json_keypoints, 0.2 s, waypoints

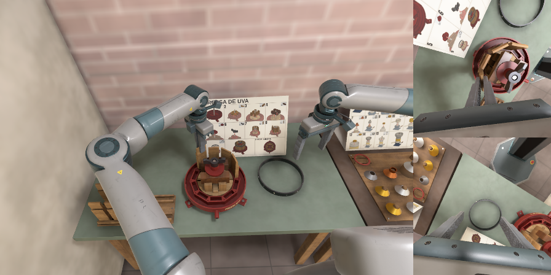R 546 -210 248, 0 0 -100, -24 97 0, 108. L 673 191 209, 0 0 -100, -88 -48 0, 9. Base. Camera 30 228 925, 70 -7 -71, -15 -99 -5
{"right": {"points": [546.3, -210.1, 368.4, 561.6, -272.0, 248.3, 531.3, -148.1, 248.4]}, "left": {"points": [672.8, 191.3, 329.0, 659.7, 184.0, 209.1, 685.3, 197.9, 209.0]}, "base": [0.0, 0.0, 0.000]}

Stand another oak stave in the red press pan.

{"right": {"points": [546.3, -210.4, 368.3, 561.5, -272.3, 248.3, 531.3, -148.4, 248.4]}, "left": {"points": [672.7, 191.0, 321.7, 663.6, 185.8, 201.8, 681.3, 195.4, 201.7]}}
